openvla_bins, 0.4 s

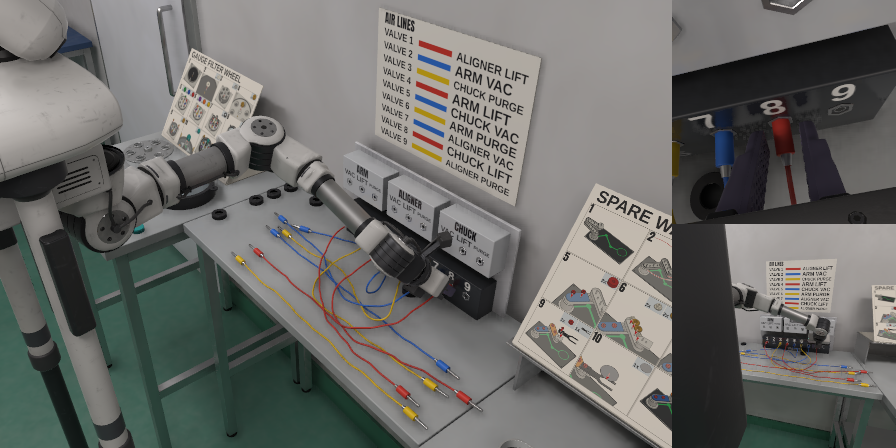R 231 134 1359, 56 34 76, 62 43 -65, 25. Camera 917, -1 -83 -55

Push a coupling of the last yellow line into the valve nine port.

121 118 113 128 133 131 54
